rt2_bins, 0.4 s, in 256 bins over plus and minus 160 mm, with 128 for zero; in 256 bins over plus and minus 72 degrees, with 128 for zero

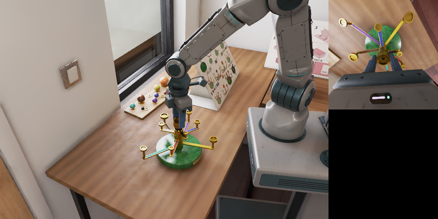R 436 69 158, 0 0 -100, -54 84 0, 38. Base. Camera 338 831 758, 16 -80 -58, -99 -17 -3

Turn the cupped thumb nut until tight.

0 128 128 128 127 128 40 255 128 128 128
